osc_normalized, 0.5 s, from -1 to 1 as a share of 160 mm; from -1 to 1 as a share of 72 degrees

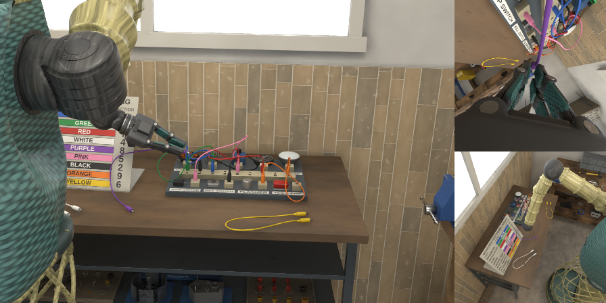R 678 -226 168, 20 -88 -43, 67 -20 72, 11. Base. Camera -932 -658 775, 92 16 -35, 18 -98 2

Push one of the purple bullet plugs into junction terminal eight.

[0.295, -0.766, 0.006, 0.258, -0.325, -0.039, 1.00, 0.000, 0.000, 0.000]
